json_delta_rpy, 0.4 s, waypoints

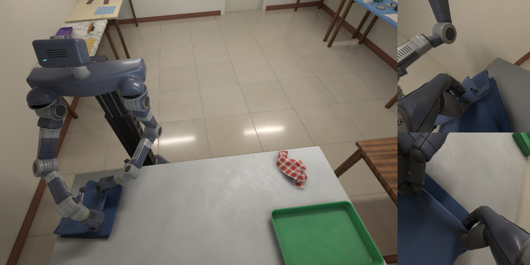R 524 -92 86, 9 -44 -89, 7 90 -43, 3, tips 16 39 124, 21 58 126, 4 57 126, -13 52 122, -27 52 110. L 347 -74 89, 16 -46 -87, -1 88 -47, 4, tips 15 -38 124, 20 -58 125, 3 -58 126, -13 -53 123, -28 -53 109. Base. Camera 841 470 1176, -61 3 -79, 10 99 -4

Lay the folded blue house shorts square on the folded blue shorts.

{"right": {"position": {"x": 2.0, "y": 18.6, "z": -12.9}, "rotation": {"roll": -2.0, "pitch": -0.2, "yaw": 0.0}, "grip": 0.00, "thumb": {"thumb_x": 1.1, "thumb_y": 21.0, "thumb_z": -9.1}, "index": {"index_x": -0.7, "index_y": -14.6, "index_z": -5.7}, "middle": {"middle_x": 0.4, "middle_y": -7.5, "middle_z": -3.3}, "ring": {"ring_x": 0.2, "ring_y": -1.2, "ring_z": -0.5}}, "left": {"position": {"x": 1.3, "y": 18.1, "z": -13.3}, "rotation": {"roll": -2.4, "pitch": 0.2, "yaw": -0.1}, "grip": 0.00, "thumb": {"thumb_x": 2.9, "thumb_y": -20.4, "thumb_z": -8.1}, "index": {"index_x": -0.3, "index_y": 13.0, "index_z": -5.0}, "middle": {"middle_x": 1.1, "middle_y": 6.9, "middle_z": -3.6}, "ring": {"ring_x": 0.4, "ring_y": 2.4, "ring_z": -1.0}, "little": {"little_x": 0.1, "little_y": 0.0, "little_z": 0.0}}}
